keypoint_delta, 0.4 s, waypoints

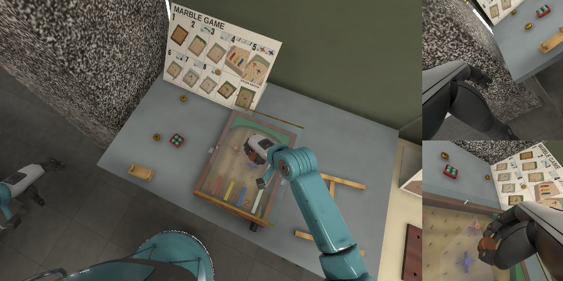R 146 690 244, 0 100 0, -42 0 91, 20, tips 15 29 124, 25 63 126, 6 64 125. L -478 681 146, 0 100 0, -23 0 -97, 96, tips 15 12 123, 21 -106 124, 4 -106 125. Base. Camera 808, 1 92 40, 100 -1 0

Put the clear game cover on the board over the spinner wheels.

R494510503493500514505500488t504524492i497487496m500488495 L500500500
